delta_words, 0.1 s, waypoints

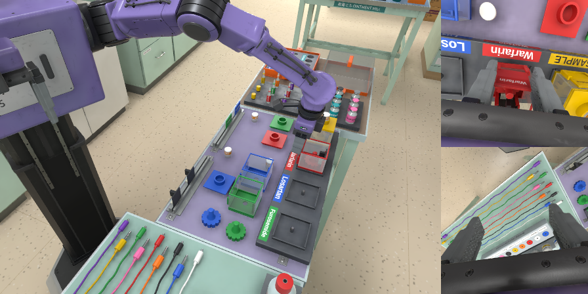R -315 294 368, 0 100 0, 76 0 65, 94. L 237 610 685, -3 99 12, 41 -10 91, 49. Base. Camera 704, 0 68 74, 100 0 0

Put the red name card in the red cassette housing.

R right 1 away 1 L right 2 down 17 away 3 tipnear 5 tipleft 2 close 10
